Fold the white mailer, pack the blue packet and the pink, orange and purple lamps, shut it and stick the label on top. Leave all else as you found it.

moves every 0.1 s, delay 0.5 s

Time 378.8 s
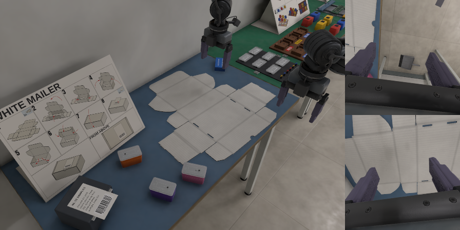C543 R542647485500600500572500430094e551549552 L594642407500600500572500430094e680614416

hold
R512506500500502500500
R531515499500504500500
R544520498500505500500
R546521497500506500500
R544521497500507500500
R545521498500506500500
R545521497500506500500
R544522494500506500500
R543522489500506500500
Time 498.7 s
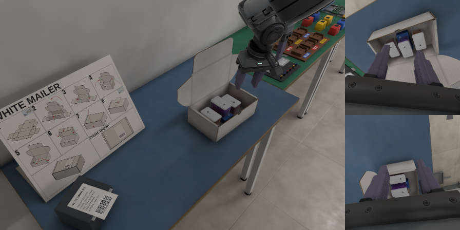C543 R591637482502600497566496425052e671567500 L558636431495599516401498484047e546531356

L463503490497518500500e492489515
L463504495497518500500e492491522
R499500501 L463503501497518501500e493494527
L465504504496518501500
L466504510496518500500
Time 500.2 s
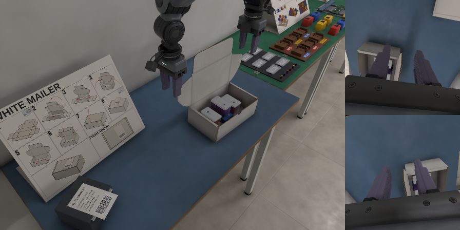C543 R576642500503600497567496425044e656571499 L500641432503600498433503574044e541523396

L499500500
hold
hold
hold
R490506492500499500500 L511505511500501500500
R481511484 L521511520500502500500
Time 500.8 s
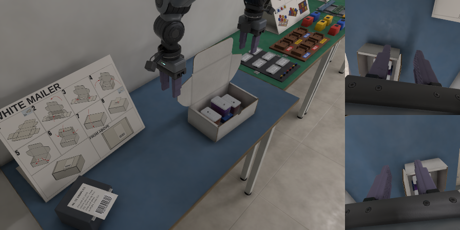C543 R576642500503600497567496426044e656571499 L499642431502600498433503574044e541523396

R482509487500499500500 L520510520500502500500
R488506490 L513507513500502500500
R493503494500499501500 L506503506
R498501498 L502501502
hold
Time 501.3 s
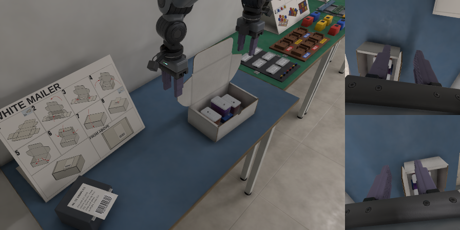C543 R573644497503600497567496426044e654571501 L502643434502600498434503575044e542524397

R500500500500500500460 L500500500500500499460
R500500500500500500460 L500500499500500500460
R500500500500500500460 L500500500500500500460
R500500500
hold
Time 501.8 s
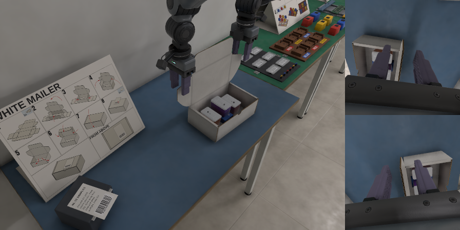C543 R568646494502600497568497427044e649571505 L507646439502600498436503576044e544526401

R500500500500500500467 L501500500500500500464
hold
R500500500
hold
hold
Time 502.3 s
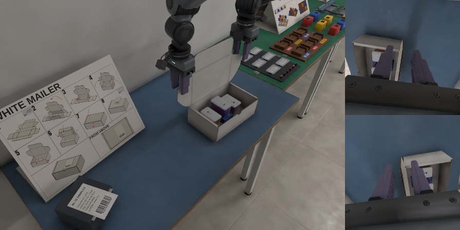C543 R568646494502600497568497427025e649571505 L507646439503600498436503576029e544526401

hold
hold
R502500497500508499500 L502500497499492500500
R505500493500516499500 L505500494499484500500
R506500491500518499500 L507500493499482501500
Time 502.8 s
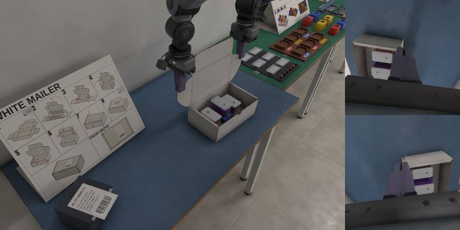C543 R568646494502600498568497427002e649571505 L507646439502600498435503576002e544526401

R505500492500518499500 L508500493499482501500
R504500492500518499500 L508500494499482500500
R504500492500518499500 L508500495499482500500
R503500491500518499500 L508500496499482500500
R502500491500518499500 L509500497499482500500
R502500491500518499500 L509500497499481500500
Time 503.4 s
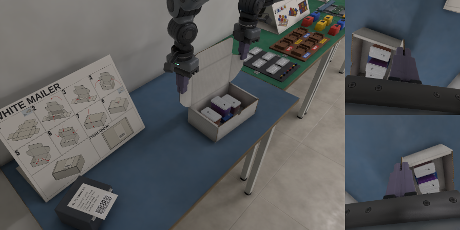C543 R570646491502600497550497413002e652571503 L509646437502600498420503560002e543526396

R501500491500519500500 L509500498499481501500
R501500491500518500500 L509500499499482501500
R500500491500518499500 L510500499500482500500
R499500491501518500500 L510501499500482501500
R500501490502519501500 L510501500501482501500
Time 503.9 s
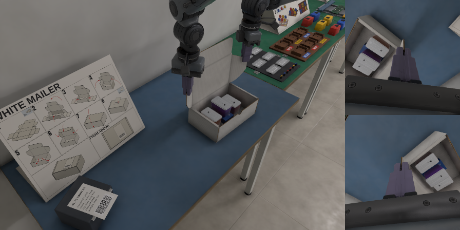C543 R572646486503600497517497402002e655571500 L514645434502600497404503528002e542528389

R500501490502518502500 L511501500502482502500
R499501490502518502500 L511502499502482502500
R498501490502518502500 L511502500502482501500
R498501490502518502500 L511502501503482501500
R497502489502518503500 L511502501503482501500
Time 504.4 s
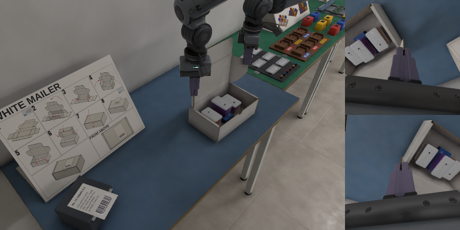C543 R572646481502600498482499402002e656571500 L519645434501600498400501493002e543531383

R497502490502518503500 L510502502503482501500
R496501491501518503500 L510502503503483501500
R496501491501518503500 L509502503503483501500
R495502492501518503500 L509503504504482501500e506507492
R495502492502516504500 L509503503505484501500
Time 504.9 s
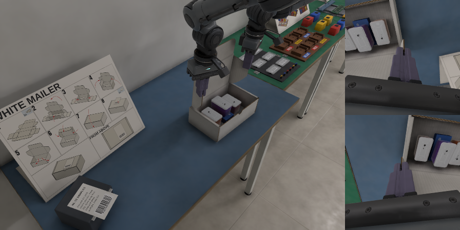C543 R571647475498600503449501414002e655571504 L525646434497600503409499458002e545535374

R500504491505508506500 L508506499508491505500
R506508490509501509500 L508510494510499509500
R509511489512499511500 L509513491512501511500
R509513489513499511500e454494516 L509515491513501511500
R508514490513499511500e454494501 L509516490513501511500
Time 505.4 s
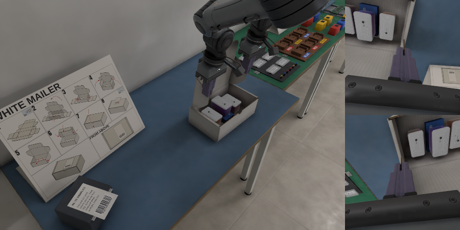C543 R569648470493599508422500437002e651571507 L530647435493599507429500430002e549539368

R508515491513499511500 L509516491513501511500
R507515492513499511500 L508517491512500511500
R506514493512499510518 L507517492511500510500
R502507496507500506500 L505511495506500506500
hold
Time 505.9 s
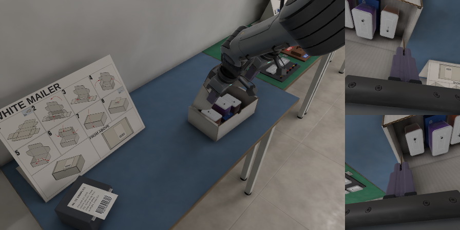C543 R572653466475593528420497441002e633569518 L534653432474592528432503427002e556542351

R500500500500500500500
hold
L501502499
R501498498 L501502499499501499500
R504492495
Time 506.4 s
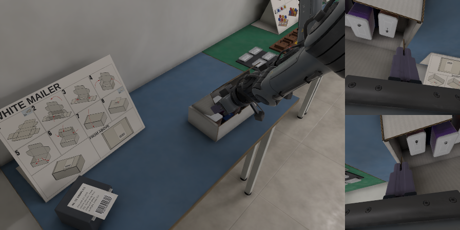C543 R575660463460580545421495439002e618567505 L537659429458579546431506428002e565548345

R507485491
R510480488
R512480490500499499500 L501503499500501500500
R517484501499494496500 L502508498503501503500
R522488513498489492480 L503513497507500506500e511512506
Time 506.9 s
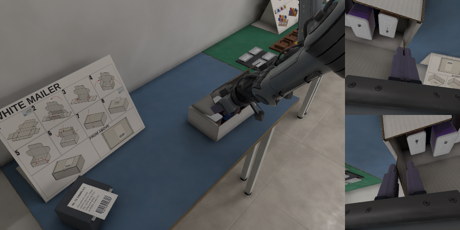C543 R575659463460580545421495439020e618567505 L537659429459579545431505428002e566548345

R520490518498486491500 L504515498509500507500e515516510
R513490515497485491500 L504514497508500507500e517517511
R504490511497486491500 L503512497506500506500
R498491509497486491500 L503509498504501504500
R493491506497486491500 L502505499502501501500
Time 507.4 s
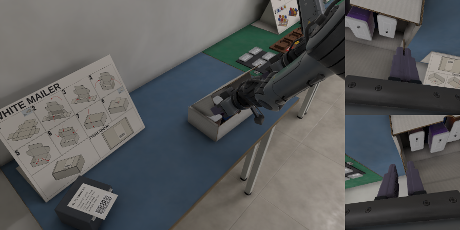C543 R583649460460582541425497434020e611564509 L537661428455575549430506429002e567549345

R490492505497486491500 L502503499
R487494504496485491500
R485496504496485491500
R480501501497486491500
R474506498497486492500
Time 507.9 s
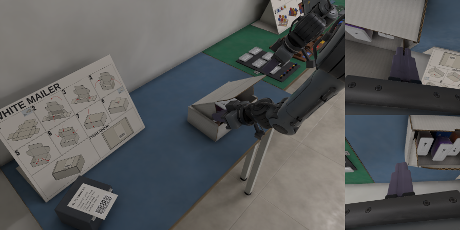C543 R586644467467591526446504416000e618561529 L538666427446560559430507429002e576558351

R471510497497486492500
R471513496497486491500
R471514494497486491500
R471514493497486491500
R471514493497486491500
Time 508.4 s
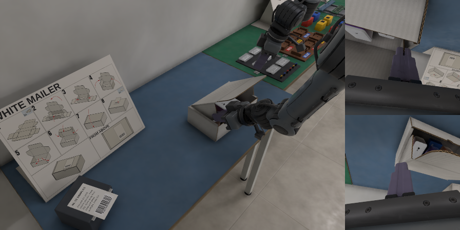C543 R577642468478597512473506404000e644565530 L538666428446560559430507429002e576558351

R474513493497487492500
R484507496498492495500
hold
hold
hold
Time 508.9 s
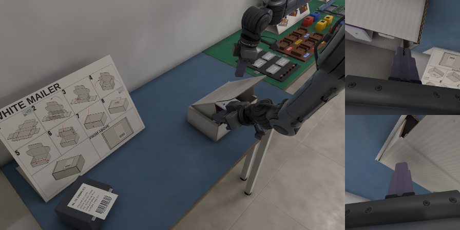C543 R561650465494600502502502400000e644571506 L538666428446560559430507429002e576558351

L501500500500500500500
hold
L500500500
hold
L500500500500500500518
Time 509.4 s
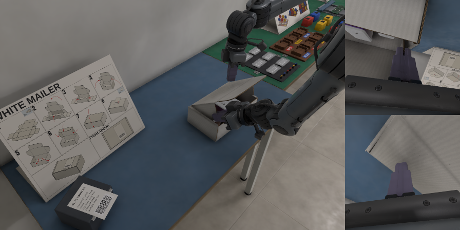C543 R555652464500600500512500401000e634572498 L538666428446560559430507429002e576558351

R502505498
R505511496500499500500
R505510496 L506499495500501500500
R504505497 L514496489500501501500
R503505497 L517491485
R504505497 L516486484501500500480
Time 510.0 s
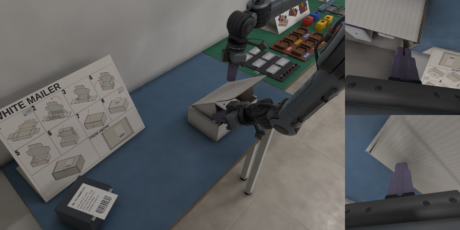C543 R555653463500600500512500401000e634572498 L538666427446560559430507429002e576558351

R503506497 L516483475500500500500
R504507497 L518483466498500499500e498481469
R503505498 L521477470497501498500e495477468
L523470484496502497500e495476470
R499497502500496500500 L525467499494502497500e495478477
